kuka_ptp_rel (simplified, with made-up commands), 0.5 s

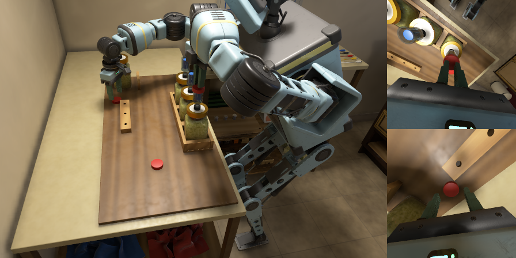R joints 122 26 -99 56 96 -83 61, 666 -244 55, 0 1 -100, 51 86 1, 57. L joints 147 25 -84 113 -61 96 -70, 378 66 270, 0 1 -100, -34 94 1, 13. Torso joints 357. Base. Camera 595 833 735, -20 -74 -64, -97 22 5

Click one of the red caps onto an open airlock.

R: PTP_REL {A1 -0.05, A2 -0.14, A3 0.00, A4 -0.29, A5 0.02, A6 -0.02, A7 -0.15}
L: PTP_REL {A1 -1.38, A2 0.21, A3 -0.78, A4 1.19, A5 -1.58, A6 -1.10, A7 0.39}
